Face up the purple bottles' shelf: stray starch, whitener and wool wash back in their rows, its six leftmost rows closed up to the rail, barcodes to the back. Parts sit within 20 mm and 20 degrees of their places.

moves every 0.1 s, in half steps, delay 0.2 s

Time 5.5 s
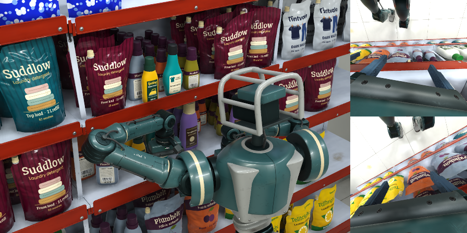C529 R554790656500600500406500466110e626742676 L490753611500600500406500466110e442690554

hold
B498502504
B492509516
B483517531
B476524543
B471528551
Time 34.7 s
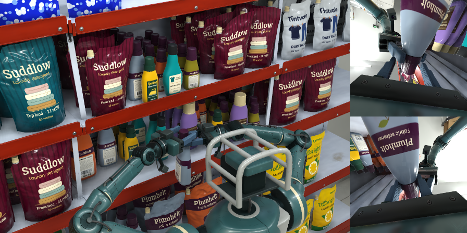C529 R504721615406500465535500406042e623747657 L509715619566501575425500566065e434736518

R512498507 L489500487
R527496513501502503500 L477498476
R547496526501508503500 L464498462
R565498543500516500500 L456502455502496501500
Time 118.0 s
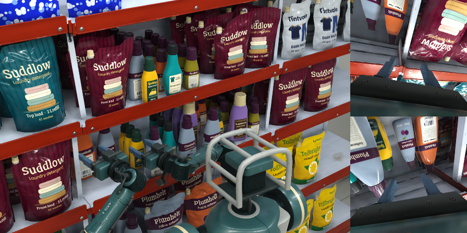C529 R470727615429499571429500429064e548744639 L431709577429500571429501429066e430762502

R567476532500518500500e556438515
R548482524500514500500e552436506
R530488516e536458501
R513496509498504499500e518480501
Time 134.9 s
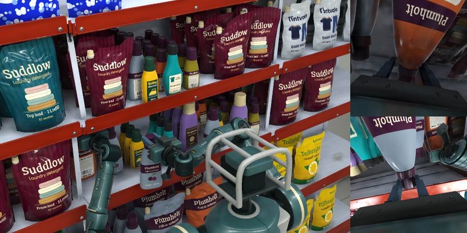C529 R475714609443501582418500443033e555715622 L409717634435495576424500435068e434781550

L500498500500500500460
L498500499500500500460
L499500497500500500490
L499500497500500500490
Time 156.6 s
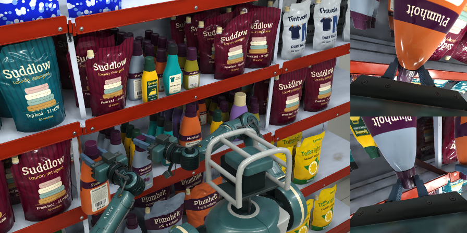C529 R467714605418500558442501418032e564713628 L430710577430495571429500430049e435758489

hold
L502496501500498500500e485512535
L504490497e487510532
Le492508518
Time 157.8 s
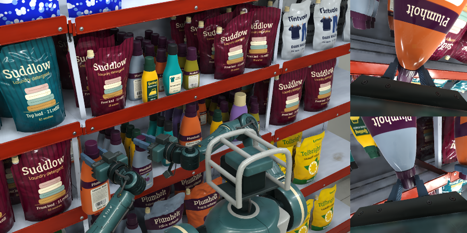C529 R467714605418500557443501418032e561717631 L430709577429495570430500429049e432761495

R502498501e459562521
Re460562514
Re461562508
Re473544503
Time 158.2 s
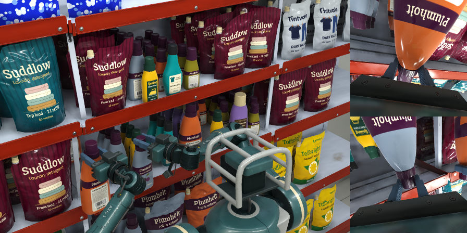C529 R467714605418500557443501418032e552730635 L430709577429495570430500429049e432761495

hold
R503498499
hold
hold
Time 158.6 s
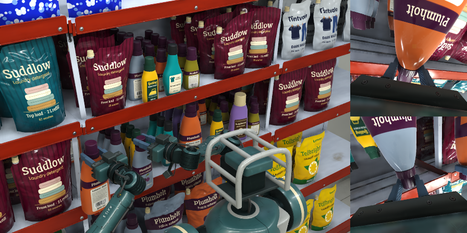C529 R467714605418500557443501418032e549736636 L430709577429495570430500429049e432761496

R486496508
R468496521499500502500
R444498535
R431500546500500500500
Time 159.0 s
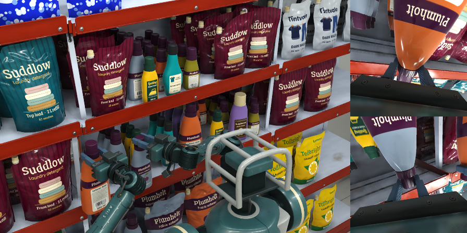C529 R464713607418500558442500418032e548737635 L430709577429495570430500429049e432761496

R437502543
R453506531e492508498
R475518516e496508503
R492530507
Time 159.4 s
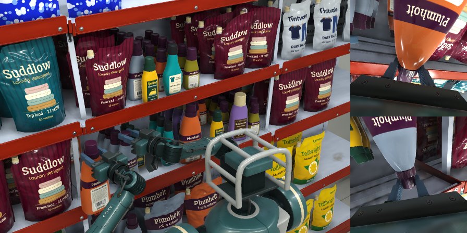C529 R450714616418500558442500418032e545740635 L430709577429495570430500429049e432761495

R499530502
R503518499
R503508499
R503502499500500500532
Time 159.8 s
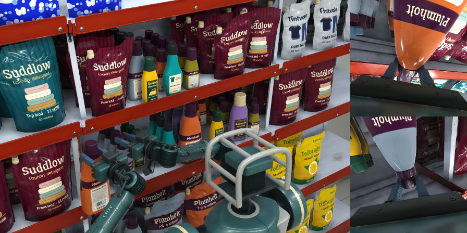C529 R449720617418500558442500418032e545743636 L430709577429495570430500429049e432761495

hold
hold
hold
hold
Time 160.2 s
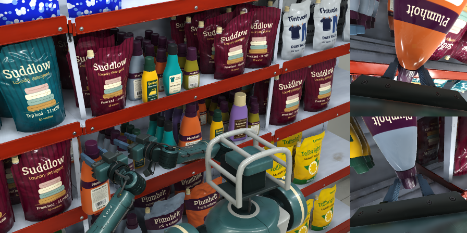C529 R449720617418500558442500418056e545743636 L430709577429495570430500429049e432761495

hold
hold
hold
hold
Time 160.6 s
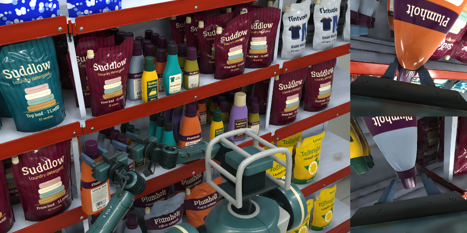C529 R449721617418500558442500418064e545743636 L430709577429495570430500429049e432761495

R512498495500498500500 L510496506499508502500
R526496489500492500500 L523496513499520502500
R547490489500480500500 L544496524500534500500
R563482489500466500513 L564498533502548501500
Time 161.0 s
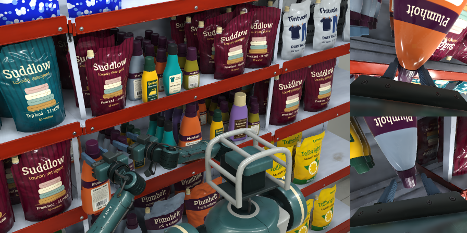C529 R452720616417500556444500417064e547743638 L432709578434495575425500434049e432761494

R579476493500452500500e589522574 L583498544502560501500
R590472495500442500500e609532579 L593498547501568503500
R596470496500438500500 L599498548501570503500
R596470496500436500500 L600498546502570501500
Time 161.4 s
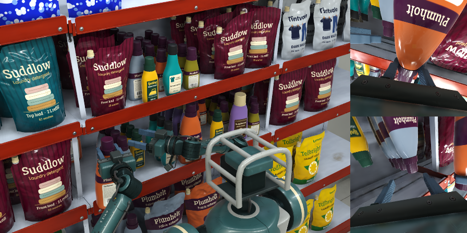C529 R467716614403500526474500403077e564748652 L448710587470496595405500470049e435763488

R594470495500434500500 L598500545502572501500
R593468497500436500500e580554528 L597498544502572501500
R588468498500440500500e546556516 L597498544502572501500
R578472500500446500500e518550508 L597500544502572501500
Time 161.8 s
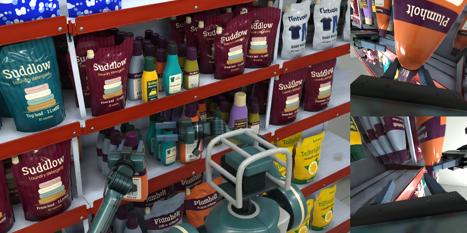C529 R487710613402501480520500402077e586757662 L469711596521495598402500521049e431766496

R564476499499456502500e507538504 L591500541502568501500
R549484498499466502500 L585502536502562501500
R533488498500476500500 L573500529503552499500
R522492498500484500500 L556500522501540498500
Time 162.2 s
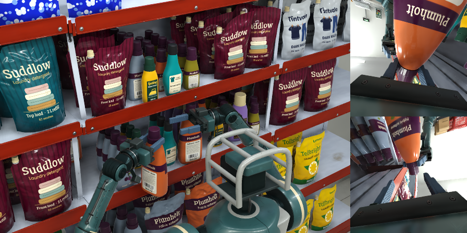C529 R501705613413500450550500413077e588765663 L489711605566495575425499566049e427772524

L535498515500528500500
L523498508500516500500
hold
L504496500501502498500
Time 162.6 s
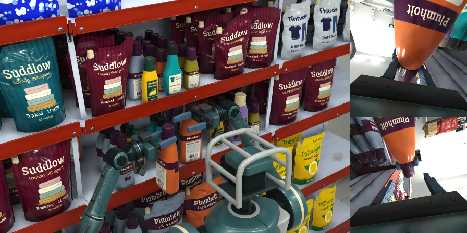C529 R504704613417500444556500417077e587767663 L498712609581495558442500581049e430775539

hold
hold
hold
hold
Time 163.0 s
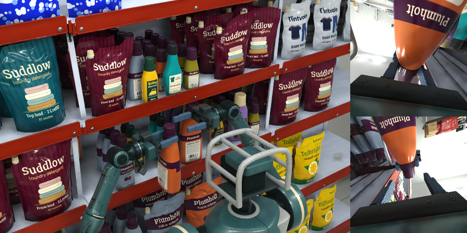C529 R504704613417500444556500417077e587767663 L498712609582495557443500582049e430775540

hold
R498500499 L498498499
hold
hold
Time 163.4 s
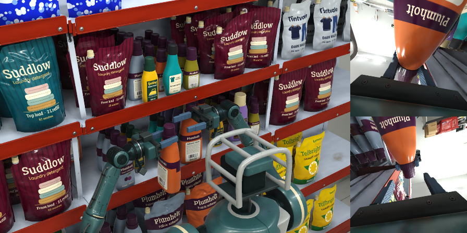C529 R504704613417500444556500417077e587767663 L498712609582495557442500582049e430776540

hold
R490500492
R479502484
R464502473500502500500
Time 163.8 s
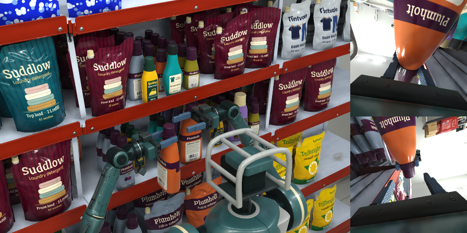C529 R503704612417500444556500417077e586766662 L498712609582495557442500582049e430776540

R456500469
R459500471 L501496498
R467500477
R478498486
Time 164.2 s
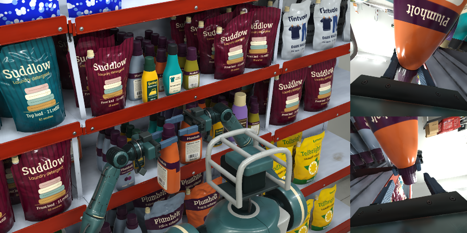C529 R495704606417500445555500417077e580764661 L498712609582495557442500582049e430776540

R487500491
R496500495
hold
hold
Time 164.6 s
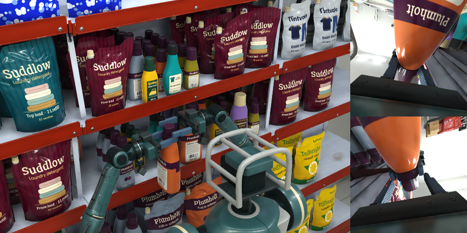C529 R491704604417500445555500417077e577763660 L498712609582495557442500582049e430776540

R500500500500502500460
R500500500500502500460
R501498498500500500460
R501498498500500500460
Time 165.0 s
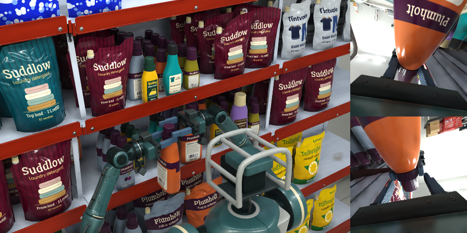C529 R491704604416500445555500416068e577763660 L498712609582495557442500582049e430776540

R500500500500500500460
R500500500502500501460
R501500503500500500460
R502500501500500500500
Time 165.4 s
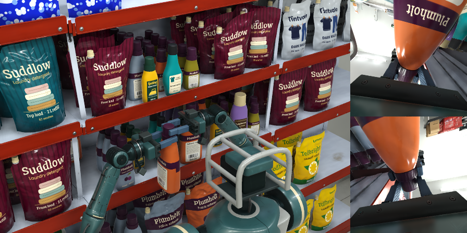C529 R491704604416500445555500416039e577763660 L498712609582495558442500582049e430776540

hold
hold
R499500502
hold
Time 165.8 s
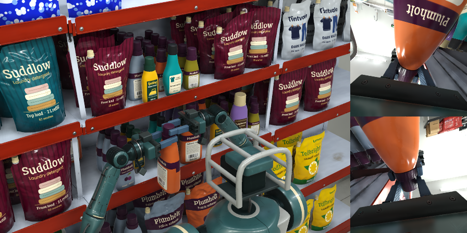C529 R491704604416500445555500416039e577763660 L498712609581495558442500582049e430776540

hold
hold
L502498497500500500524
hold
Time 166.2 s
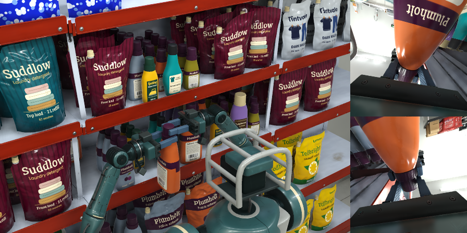C529 R491704604416500445555500416039e577763660 L498712609581495558442500582049e430776540

hold
L502504501
hold
hold
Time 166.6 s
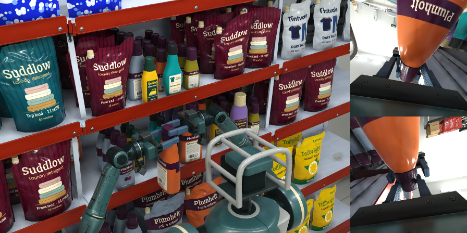C529 R491705604416501445555500416039e577763660 L498711609581495558442500582073e430775539

hold
hold
L500500500
R504496500 L498500499
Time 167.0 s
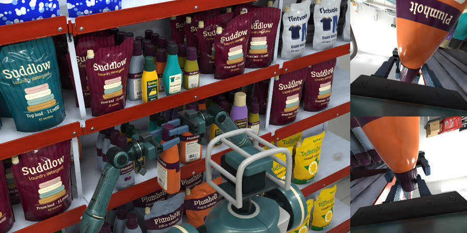C529 R491705604416501445555500416039e577763660 L498712609581495558442500582073e430775540

R515494506 L487500491
R527492517499502502500 L473500478
R536492534499510502500e544500511 L451498464
R537496545499520502500 L436498458500496500492
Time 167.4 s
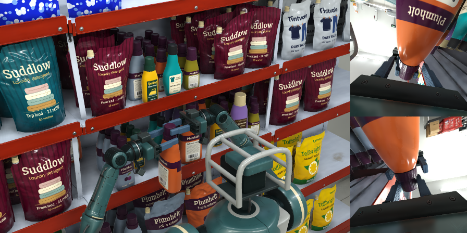C529 R494704606416500446554500416039e580763661 L495712607581495558442500582073e430776538

R523496549501534503500 L436500467500486500500
R501496548502546501500 L443502480500474500500
R478496545500558500500 L439504494500456500500
R462498540500564500500 L432506503500442500500
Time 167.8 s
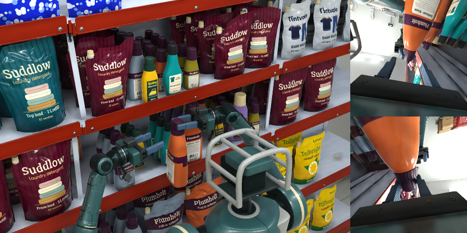C529 R498704616406500467533500406039e592760663 L482712600575495566434500575065e428779526

R451496535499568502500 L426506505500436500500
R447496534499570502500 L424508506500432500500
R448494533499570502500 L424508506500432500500
R450494532499568502500 L422508505500432500500
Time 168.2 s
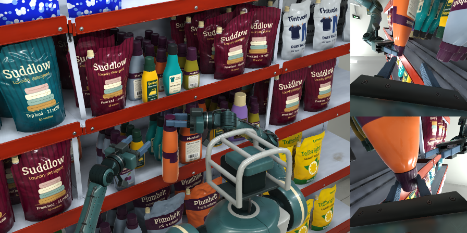C529 R488705625401500515485500401039e588746660 L466713602538495592407500538065e429773504

R452496533499568502500 L422508505500432500500
R454498529502566501500 L423508503500432500500
R462498523502556501500 L420506504500430500500
R471498519500544500500 L419506506500432500500
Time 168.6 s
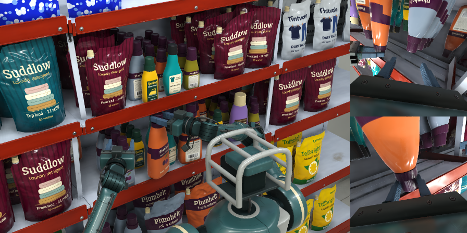C529 R478704632420500560440500420039e570733649 L450715603489495599401499489065e431768497

R483498514500530500500 L421504518501438498500
R489498508500518500500 L422504534501448498500
R496496503500510500500 L421504557500462500500e491500582
L420504575500476500500e494502577
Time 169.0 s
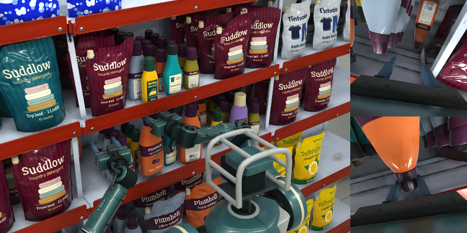C529 R473704635436500577423500436039e560729641 L433716607448494585415500447065e428767512

R501496498 L422504592498486499500e500504575
L425504602e503506577
L428502606e507504575
L429504603e509500574
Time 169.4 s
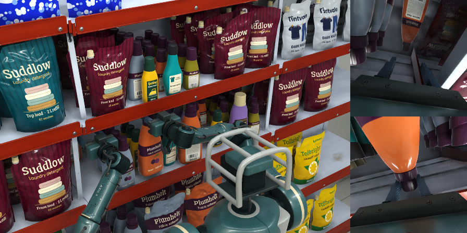C529 R473704635438500578422500438039e560728640 L416717625438495578422500437065e428767529

Re501498498 L439500590e514494565
L452502574e515494556
L467500551e512498536
Re504496500 L481500531e508496523
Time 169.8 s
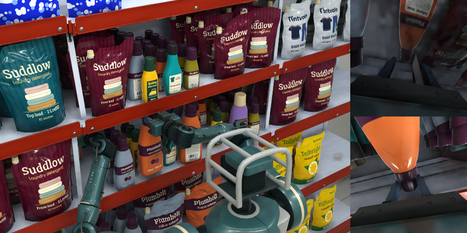C529 R473705635438500578422500438039e560728640 L403717644437495578422500437065e430766543

L492500514
R503494499502500501500 L500500504502500501500
hold
hold
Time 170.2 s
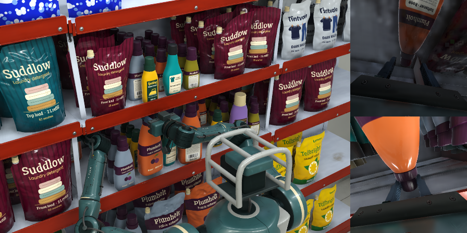C529 R473704635438500578422500438039e560728640 L400717649438495578422500437065e431766546

L501498498
R501498498 L500498500
R497502496 L491498511
R496506495 L484498525
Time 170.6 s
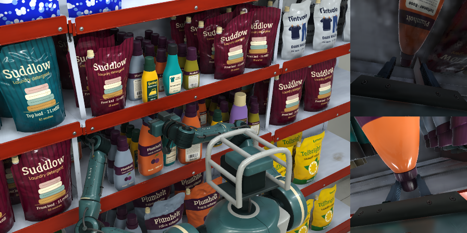C529 R473705635438500578422500438039e560728640 L400717649437494578422500437065e431766546

R495512497 L473500540
R499518497 L466500550
R499518497 L468498546
R501512498 L475498537500500500500
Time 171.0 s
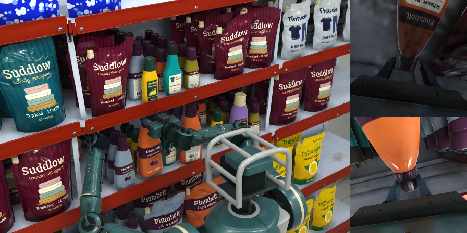C529 R472708634438500578422500438039e559730641 L395718657438495578422500438065e434764553

R501506498 L485498524
R502504501 L490498515
hold
R500500500
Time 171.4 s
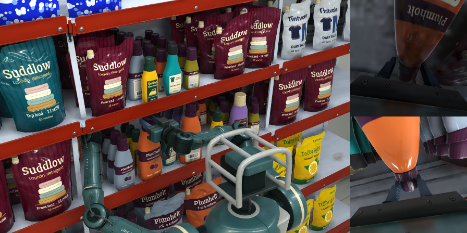C529 R472710634438500578422500438039e559731641 L390717663438495578422500438065e437762558

hold
R498500499500500500528 L500500500500500500460
L500500500500500500460
L500500500500500500460
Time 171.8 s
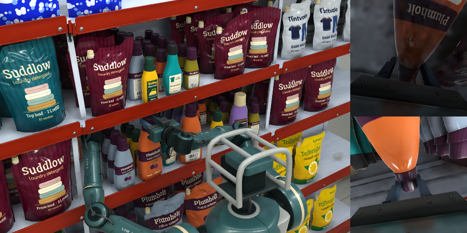C529 R472710634438500578422500438039e559731641 L390717663438495578422500438061e437761558

L500500500500500500460
L500500500500500500490
L500500500500500500490
L500500500500500500490
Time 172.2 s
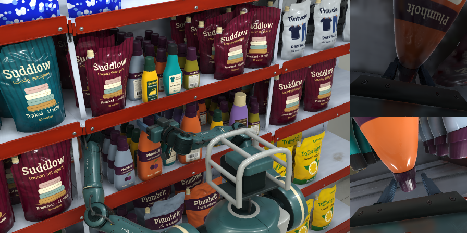C529 R472710634438500578422500438067e559731641 L390717663438495578422500438048e437761558

hold
hold
hold
hold
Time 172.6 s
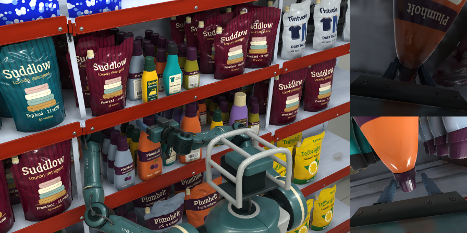C529 R472710634438500578422500438067e559731641 L390717663438495578422500438048e437761558

hold
hold
R511500488 L506490494
R523500479 L512480482
R537498475 L532470454e481494460
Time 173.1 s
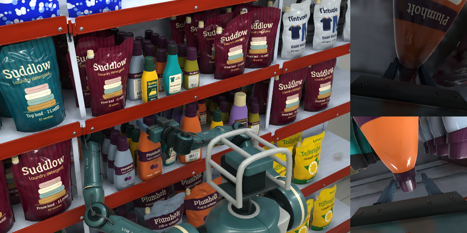C529 R473710633438500578422500438067e559731641 L390717663437495578422500437048e437761558

R549496481502502501500 L554462427e473500442
R564496501502504501500e538492519 L566468409
R575498526500504500500e554498530 L570478402
R592498544498506499500e573506542 L572486398
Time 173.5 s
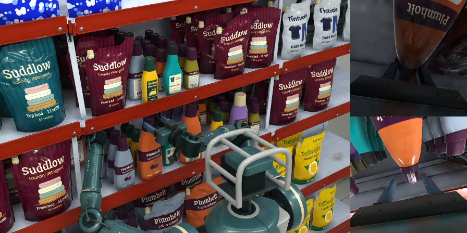C529 R483710630438499579421500438067e564729643 L400713649437496578422500437048e432762548

R607500550500508500500e588508544 L576490396502502501500
R613498551500508500500e617490533 L574490395
R611498552500508500500e629484519 L572492394
R597500544500508500500e610498513 L572490394
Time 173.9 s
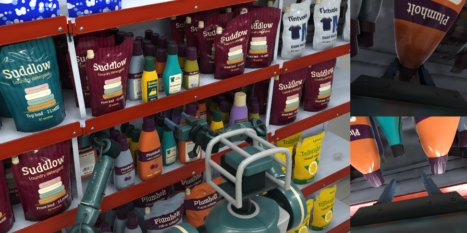C529 R504710641442499581419500442067e583729652 L415712627438496578421500438048e428764532

R577502534498506499500e578512511 L573492397
R551500524498504499500 L569492401
R532498516 L566492406
R515500506500502500500 L560492426
